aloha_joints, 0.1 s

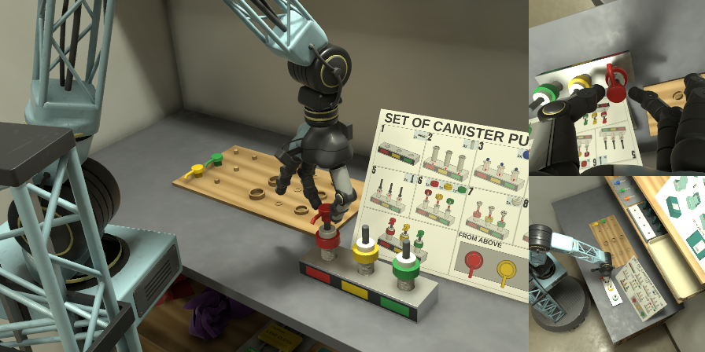R joints 81 13 36 131 -11 39 -91, 366 -332 1010, 0 1 -100, 58 82 1, 36, tips 0 -31 176, 30 107 170, 0 29 178, -30 104 171. Torso joints 503. Camera -602 -660 1637, 80 37 -48, 37 -92 -10
[1.411, 0.233, 0.635, 2.292, -0.199, 0.679, -1.585, 0.24, 0.000, -0.031, 0.176, 0.030, 0.107, 0.170, 0.000, 0.029, 0.178, -0.030, 0.104, 0.171, 0.503]

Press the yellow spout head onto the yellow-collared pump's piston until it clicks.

[1.432, 0.188, 0.650, 2.273, -0.152, 0.731, -1.629, 0.29, 0.000, -0.035, 0.176, 0.030, 0.121, 0.160, 0.000, 0.033, 0.178, -0.030, 0.117, 0.162, 0.503]
